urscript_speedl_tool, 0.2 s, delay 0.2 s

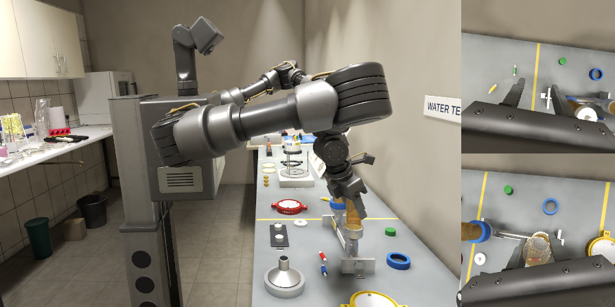R 334 380 810, 41 91 11, 27 0 -96, 41. L 416 319 1090, 39 92 -8, -21 0 -98, 52. Base. Camera 541, -1 23 97, 100 6 0

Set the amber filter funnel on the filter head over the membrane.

speedl(in_tool([-0.001, -0.001, 0.002, 0.00, 0.00, 0.00]), a=5) # right
rq_move(118) # right
speedl(in_tool([0.000, 0.000, 0.000, 0.00, 0.00, 0.00]), a=5) # left
rq_move(135) # left
set_base([0.000, 0.000, 0.00])
